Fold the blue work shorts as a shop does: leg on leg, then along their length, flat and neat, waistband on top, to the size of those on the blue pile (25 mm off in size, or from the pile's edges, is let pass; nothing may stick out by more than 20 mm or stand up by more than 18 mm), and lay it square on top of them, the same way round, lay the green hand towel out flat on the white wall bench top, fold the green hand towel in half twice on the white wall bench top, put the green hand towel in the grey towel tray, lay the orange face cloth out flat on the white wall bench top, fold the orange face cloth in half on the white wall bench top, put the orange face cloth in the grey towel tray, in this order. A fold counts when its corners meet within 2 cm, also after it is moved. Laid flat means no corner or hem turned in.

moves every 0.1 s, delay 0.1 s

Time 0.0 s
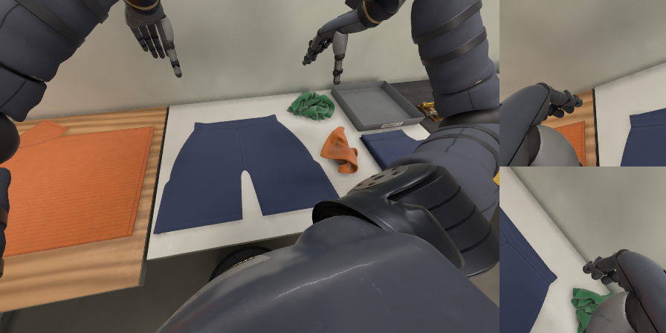C557 R548558368500600500450500587096t515488623i521606624m504606625r487607622l472604602e612560312 L449551363500600500550500413096t515512623i521394624m504394625r487393622l472396602e415533283 E470557

hold
B500500496
B500500484
B500500468
R502500500 L503500500 B500500452
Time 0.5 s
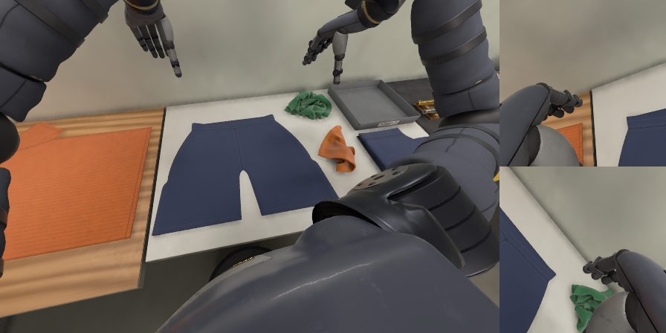C557 R548558368500600500450500587096t515488623i521606624m504606625r487607622l472604602e613560312 L450551363500600500550500413096t515512623i521394624m504394625r487393622l472396602e416533283 E470557

R504500500 B500500441
R503500499 B500500433
L501499500 B500500429
B500500429
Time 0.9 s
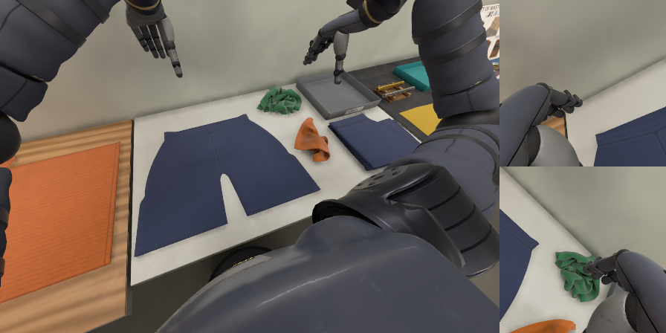C557 R549558368500600500450500587096t515488623i521606624m504606625r487607622l472604602e612560312 L450551363500600500550500413096t515512623i521394624m504394625r487393622l472396602e415533283 E470557

B500500433
B500500440
B500500450
L498500499 B500500464
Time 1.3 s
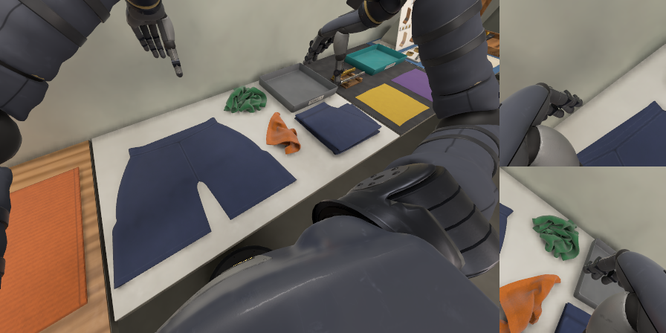C557 R549558368500600500450500587096t515488623i521606624m504606625r487607622l472604602e612561312 L450551363500600500550500413096t515512623i521394624m504394625r487393622l472396602e415533283 E470557

R498500500 B500500480
hold
R497499500 L497500499
hold
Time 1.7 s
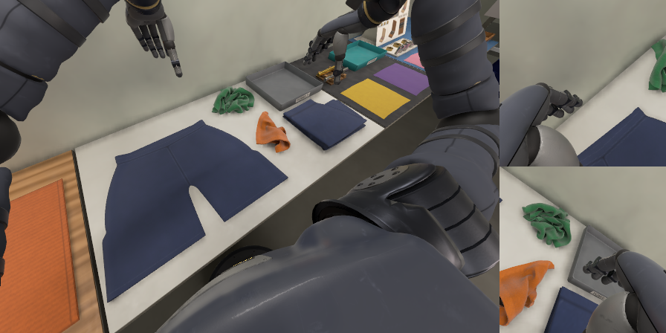C557 R548558368500600500450500587096t515488623i521606624m504606625r487607622l472604602e612560312 L450551363500600500550500413096t515512623i521394624m504394625r487393622l472396602e415533283 E470557

L499500500
hold
hold
hold
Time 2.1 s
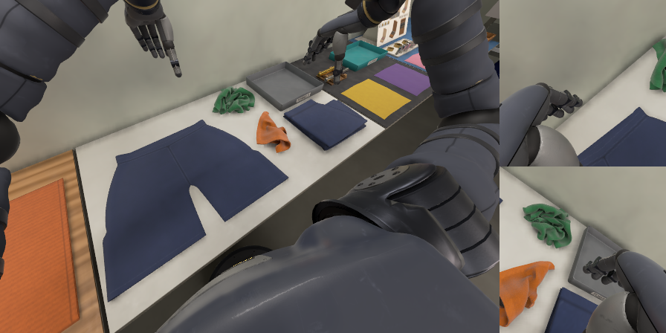C557 R548558368500600500450500587096t515488623i521606624m504606625r487607622l472604602e612560312 L449551363500600500550500413096t515512623i521394624m504394625r487393622l472396602e415533283 E470557

hold
E507500
E529498
E562496
E592493
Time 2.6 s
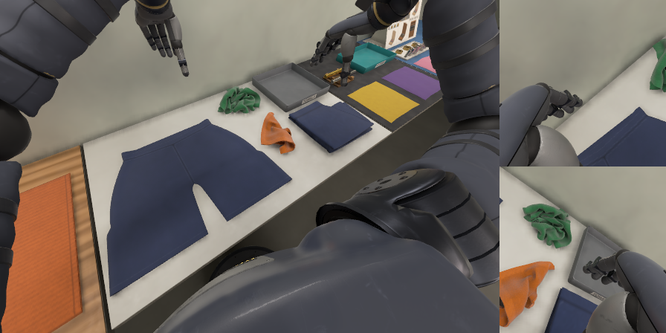C556 R562558362500600500460500591096t515488623i521606624m504606625r487607622l472604602e620560300 L463551368500600500541500409096t515512623i521394624m504394625r487393622l472396602e421533291 E476557

E609492
E605492
E582494
hold
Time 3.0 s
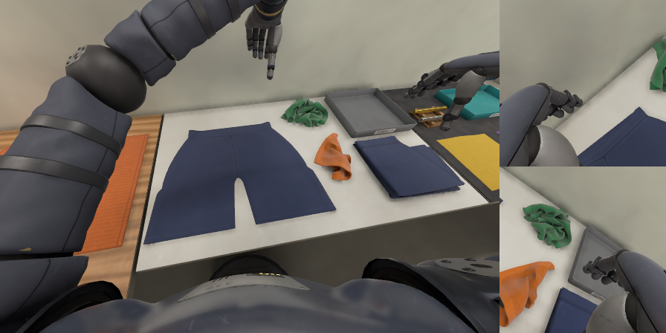C554 R611559323500600500502500600096t515488623i521606624m504606625r487607622l472604602e638560242 L524552370500600500498500400096t515512623i521394624m504394625r487393622l472396602e453534318 E501555

hold
hold
hold
hold
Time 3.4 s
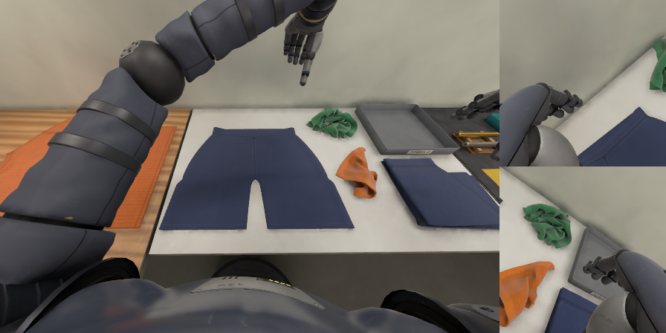C554 R618559314500600500510500600096t515488623i521606624m504606625r487607622l472604602e638560232 L534552368500600500490500400096t515512623i521394624m504394625r487393622l472396602e460534321 E506554

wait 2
R482511504500494500500t500502501i500499500m500499500r500498500l500499501 L490507505502504501500t500498500i500501500m500501500r500502500l500501501
R464523507500488500500t500508502i500496501m500498500r500497500l500498501 L480514510504508501500t500492502i500504501m500502500r500503500l500502501
R456528509500485500500t500505502i500497501 L475518512504510501500t500493502i500505501m500504500r500503500
R455527509500484500500t500512503i500493502m500494500r500497500l500498501 L474517512504510502500t500498501i500503501m500504500r500503500l500501501
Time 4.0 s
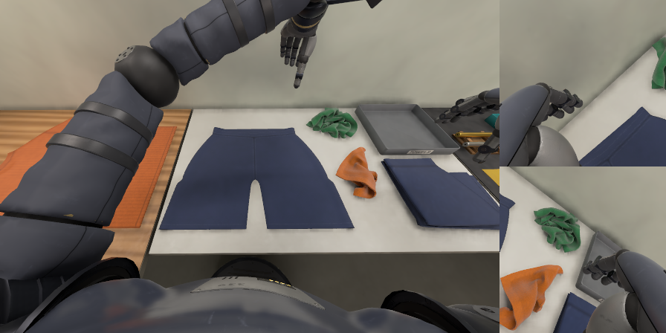C554 R608565316500600500498500600096t515492624i521603625m504605625r488604622l472603603e637562233 L529556370499600504483504402096t515508624i521397625m504395625r488396622l472397603e450539324 E506554

R456526508500485500500t500501500i500498501m500499500 L476517511504510502500l500501501
R458526507500485501500t500505501i500496501m500499500r500497500l500498501e497512518 L479517510504511502500t500500499i500502500m500503500r500503500
R457525507501485501500t500496498i500500499m500498500l500501500e492528528 L478517510505511502500t500495501i500504501m500501500l500503501
R455526507500484500500t500503500i500497500m500496500r500496500l500497502 L477518511505510502500t500498500i500503500m500503500r500503500l500502501
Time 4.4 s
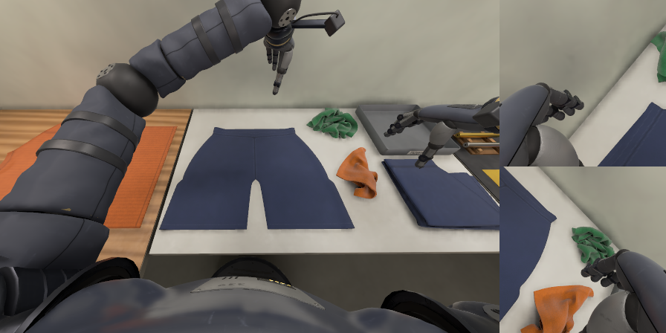C554 R590577320500600500476500597088t515498626i521599626m504603625r488601622l472601604e636567240 L519563375497599511467509406091t515506625i521400626m504399625r488399622l472399604e438545324 E506554

R455525506500484500500t500498499i500500499m500497500l500501499 L477519511504510502500t500494501i500503500r500503500l500502501
R455524504500484500500t500505501i500498500m500498500r500496500l501496502 L478518510504510501500t500486502i500507501m500505500r500504500l500503502
R455523503500484500500t500517501i500492501m500495500 L479517509505511501500t499500500i500499500m500501500l500501500
R454523502500484501500t500502499i500497500r500497500 L479518509505511502500t500492500i500504500m500504500r500504500l500503502
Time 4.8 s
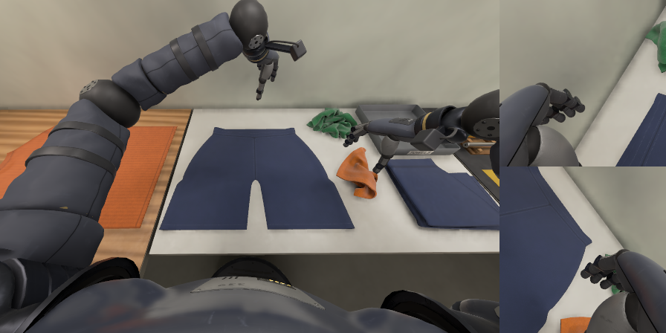C554 R570588322501600499453501588084t515499625i521597626m504599625r488597622l472600605e630579252 L509571380497598518453514413077t515497626i521406626m504403625r488403622l472402606e426552322 E506554

R454522502501484501500t500499500i500499500m500499500l500497502 L478519510505511502500t500507498i500499499e475511493
R454522500501484500500t500506500i500495500m500496500r500496500l500496502 L479519510504511502500t500503498i500501499m500505500r500504500l500503501e476510492
R454520499500484500500t500498500i500502500m500499500r500497500 L479519509504511502500t500504499m500501500e477512491
R453519497500483500500t500510499i500496500m500496500r500496500l500497501 L480519508505511502500t500492500i500504500m500503500r500504500l500503501e479512491
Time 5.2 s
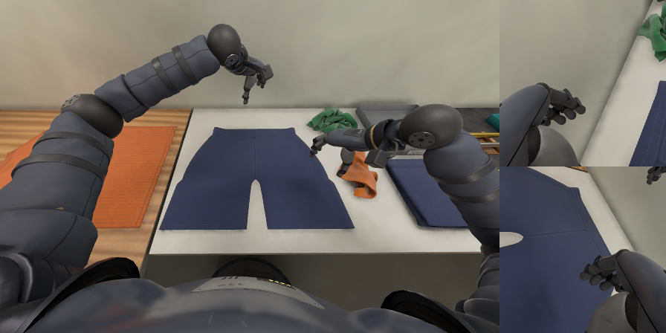C554 R550598322500600500433500574071t515507626i521591626m504594625r488594622l473595607e621589264 L501579385497597525438518423078t515500625i521406626m504407625r488407621l472406607e415557319 E506554

R453519495500483500500t500494498i500501499m500497500 L480520507505511502500t500497500i500503500m500503500e479512490
R453518494500483501500t500498499m500495500r500497500l500497501 L480520507505511502500t500494500i500504500m500502500r500503500l500503501e480509490
R453516492500486501500i500498499 L481520508504511502500t501484500i500510501m500506500e482508490
R452515490500489500500t500507500i500498500m500499500r500497500l500498501 L482520508503510503500t500499500i500501500m500501500r500502500
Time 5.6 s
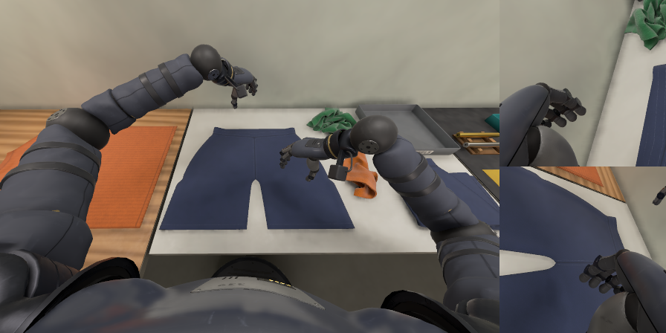C554 R530605320500600500417500555071t515505624i521591625m504590625r488590622l473592608e609596274 L492588388499594533426521436070t515495625i521410625m504409625r488410621l472409608e407561315 E506554

R452515490500491500500t500501500i500497500m500498500 L482521507502510503500t500492500i500505500m500504500l500501501
R452515490500492501500t500506500i500496500m500498500r500497500l500498501 L483520506502509503500t499506499i500499499r500502500l500502501
R452514489500493501500t501512499i500491500m500494499 L483520507501509504500r500502500
R453513488500494500500t500502500i500499500m500499500r500498500l500498500 L484520507501509504500t500504500i500500499m500502500r500503500l500503500
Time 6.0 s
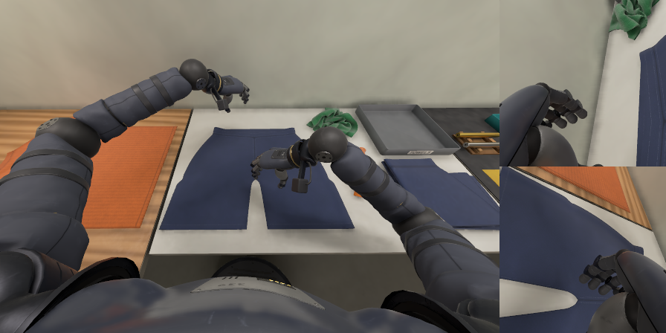C554 R509612316500600499410501544063t515509625i521587625m504588625r488587622l472590609e594602282 L485597391499593536417519448060t515489625i521415625m504413625r488412621l472410609e403564312 E506554

R453513488501494500500t500497500i501500500m500498500 L484520506501509504500t500501500i500501500l500501500
R452513488501493501500t499494500i500501500m500499500r500498500l499501499 L484520506501509504500m499500500r500502500l500502500
R452512488500493501500m500498500l500499500 L485519506501509503500t500494500i500503501m500501500
R452511487500493500500t500501500i500498500m500498500r500498500l500497500 L486520505502509503500t500498500i500502500m500503500r500502500l500502500
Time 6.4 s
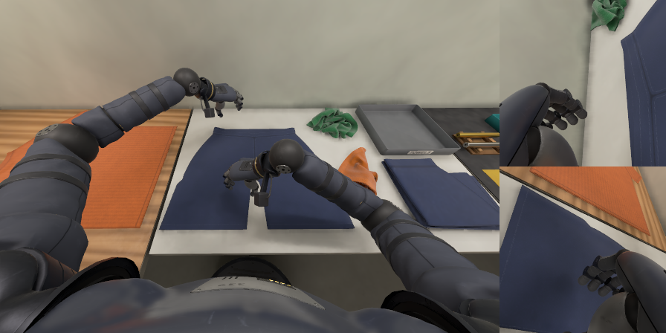C554 R488618310500600500406500534060t515510624i521585625m504585625r488585622l472588609e578606287 L478605394499593537409515460061t515491624i521415625m504414625r488415621l472413609e402567310 E506554

R452510487500494500500t500505500i500497500m500499500r500498500 L486520505502509504500t500493500i500504500
R452510486500494501500t500502500m500498500r500497500l500497500 L487520505501509504500t500499500i500502500m500503500r500503500l500502500
R452509486500493501500t500507500i500496500m500498500r500498500 L488519504501509504500t500496500i500502500m500501500
R453508485500493501500t500501500i500498500m500497500r500498500l500498500e462495507 L488520504501509504500t500491499i500505500m500503500r500502500l500502500
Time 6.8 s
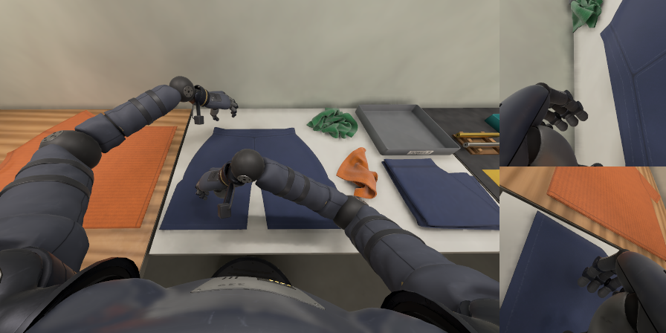C554 R467623305500600499403501525055t515513624i521582625m504583625r488583622l472584609e560608290 L472614397499592539404511473053t515486625i521419625m504417625r488417621l472415609e402571310 E506554

R452507484501494501500t500505500i500497500m500499500l500499500e467483516 L488520504502509504500t500499500i500501500m500501500
R452506484501494500500t500499500i500499500m500498500r500498500l500498500e469472522 L489519503502508504500t500502500i500501500m500503500r500502500l500502500
R453505484500493500500e467467522 L489520502501508504500
R456504484499494501500e467467517 L490518503501508503500
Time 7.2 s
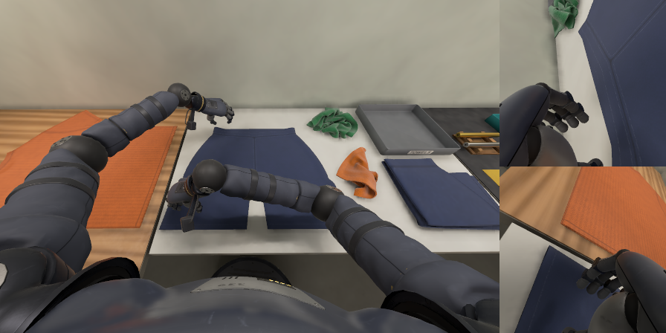C554 R446626298501600500401501515049t515516624i521579625m504581625r488581622l472582609e545597298 L467622398499591542401505486049t515484624i521421625m504420625r488419622l472417609e404574310 E506554

R473502490500497501500e479479509 L495511502501505502500
R491500496500499501500e493493503 L499503500500502501500
hold
L501499500
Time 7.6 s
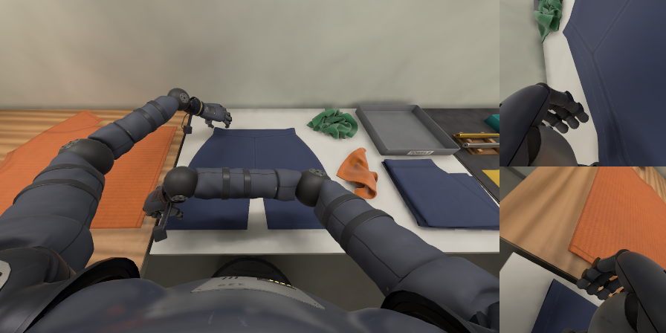C554 R437627294501600500401501511050t515515624i521579625m504580625r488580622l472582609e539592300 L465627399500591542400503492050t515486624i521421625m504421625r488420622l472418609e405576310 E506554

hold
hold
hold
L500499500
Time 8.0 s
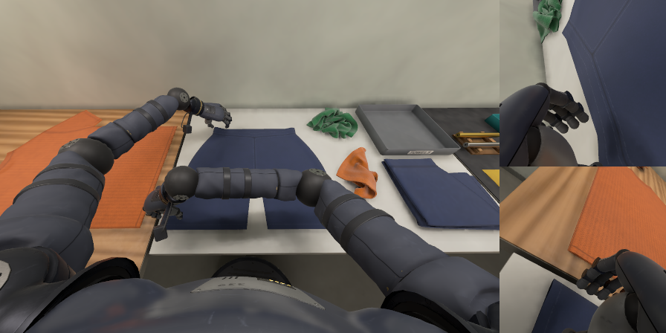C554 R437626294500600500401500511050t515515624i521579625m504580625r488580622l472582609e540592300 L465627399499591542400503492050t515486624i521421625m504421625r488420622l472418609e405576310 E506554

hold
hold
L499500500
hold
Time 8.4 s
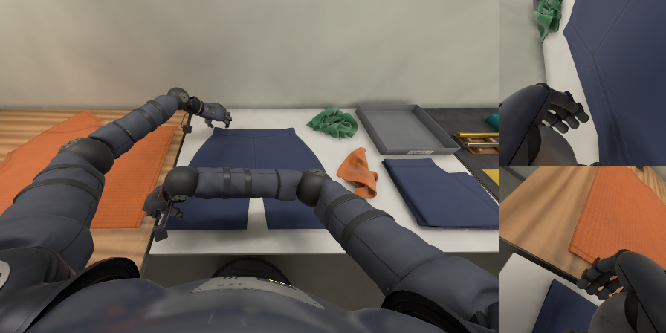C554 R437626294500600500401500511050t515515624i521579625m504580625r488580622l472582609e540592300 L464626399499591542400503492050t515486624i521421625m504421625r488420622l472418609e405575310 E506554

R500503500 L500503501497500500500
R500508500500499500500 L501507501492500499500
R501512500500498501500 L501510502489501498500
R501513500500497501500 L500511502488501498500
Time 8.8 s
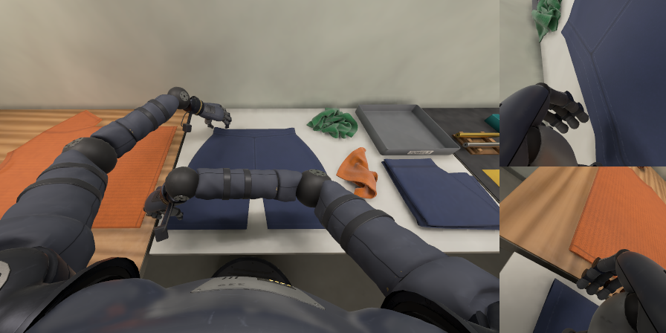C554 R437629294500600500400500510050t515515624i521579625m504580625r488580622l472582609e540593299 L464628399501594535400503492050t515486624i521421625m504421625r488420622l472418609e410576312 E506554

R501510500 L501508501490500499500
L501503500
L500500500499500500500
hold
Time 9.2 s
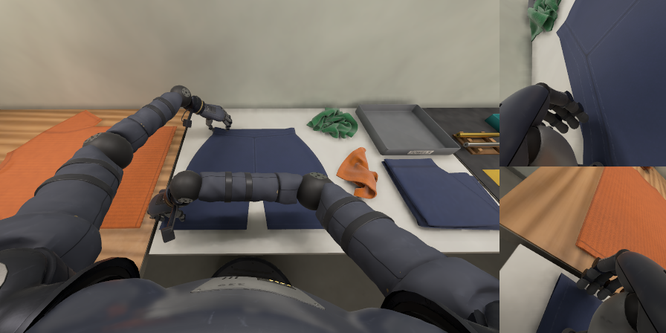C554 R437632294499600500400499508050t515515624i521579625m504580625r488580622l472582609e541594299 L465631399502597524400504492050t515486624i521421625m504421625r488420622l472418609e415576315 E506554

hold
R500501500 L500501500
R500502500 L500502500
L500503500
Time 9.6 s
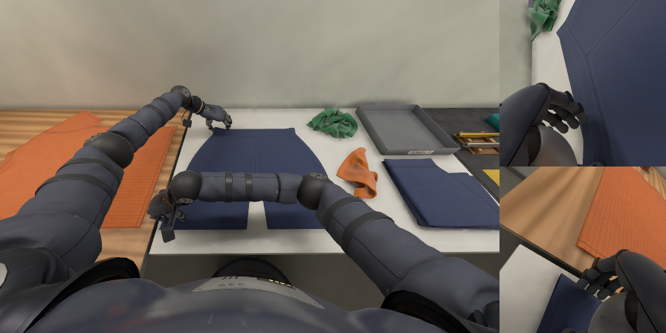C554 R437632294499600500400499508050t515515624i521579625m504580625r488580622l472582609e541594298 L464632399502597524400504492050t515486624i521421625m504421625r488420622l472418609e415576315 E506554

R500501500 L501502501
R500502500 L500502501
R500502500
R500502500 L500502500
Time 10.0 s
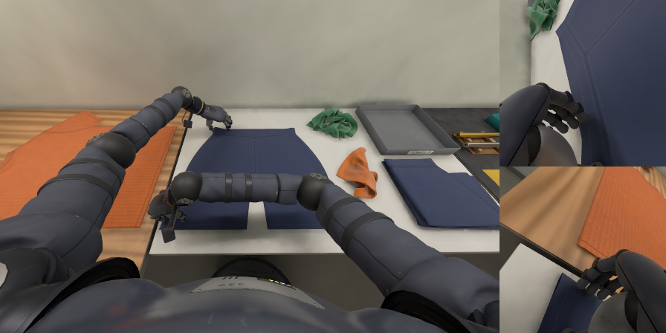C554 R437633294499600500400499508050t515515624i521579625m504580625r488580622l472582609e541595298 L465633399502597524400504492050t515486624i521421625m504421625r488420622l472418609e416576315 E506554

L500502500
R500502500 L500502500
hold
R501502500 L500502500
